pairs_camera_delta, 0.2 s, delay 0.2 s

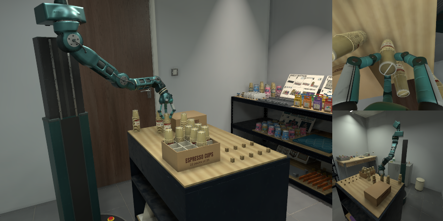R 3 39 1585, 5 98 22, -90 -5 43, 37, tips 0 -26 152, 23 13 152, -24 14 152. Base. Camera 534, -5 -97 -22

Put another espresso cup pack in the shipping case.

position x=+7 y=-17 z=-24 rotation rx=+0.1 ry=+1.0 rz=+0.2 grip=-15 thumb thumb_x=+0 thumb_y=+9 thumb_z=-4 index index_x=-12 index_y=-7 index_z=-5 middle middle_x=+11 middle_y=-6 middle_z=-5
